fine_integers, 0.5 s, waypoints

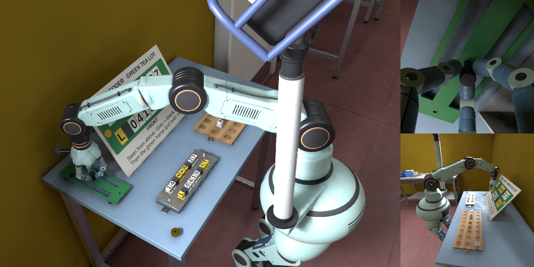R 487 463 47, 0 0 -100, 21 -98 0, 16, tips 0 -16 147, 14 8 147, -14 8 148. Base. Camera -329 809 1049, 48 -52 -71, -74 -68 0
48748,46305,4668,-31214,-3301,-18,1569,0,-1558,14736,1399,770,14735,-1376,812,14751,0,0,0

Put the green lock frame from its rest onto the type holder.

47941,46451,8611,-31244,-3267,34,69,0,319,13820,-390,-274,13528,838,-429,13425,-23,0,1
